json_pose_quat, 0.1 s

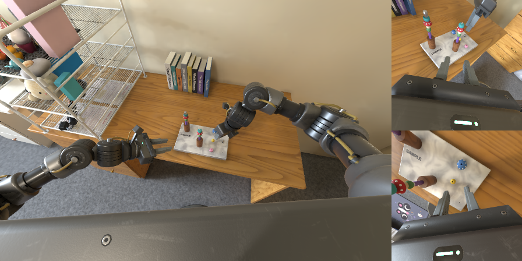R 491 -146 841, 18 20 -96, 45 -88 -10, 35. L 420 98 906, 36 -76 -53, -90 -43 0, 32. Camera 120 -5 1469, 54 -3 -84, -6 -100 0
{"right": {"position": [0.491, -0.146, 0.841], "rotation": [0.080, -0.964, -0.226, -0.110], "gripper": 0.035}, "left": {"position": [0.420, 0.098, 0.906], "rotation": [0.259, 0.741, -0.466, 0.409], "gripper": 0.032}}

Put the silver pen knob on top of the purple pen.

{"right": {"position": [0.497, -0.163, 0.825], "rotation": [0.019, -0.984, -0.177, -0.025]}, "left": {"position": [0.420, 0.099, 0.906]}}
